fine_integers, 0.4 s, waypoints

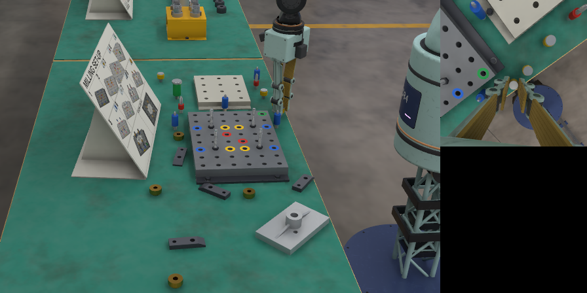R 501 -79 33, 0 0 -100, -71 -70 0, 22. Camera 902 1644 904, -11 -86 -50, -99 11 3
50148,-7877,3259,28979,-12068,-1,2243

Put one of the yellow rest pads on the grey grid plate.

51020,-6363,7650,29355,-11154,41,0
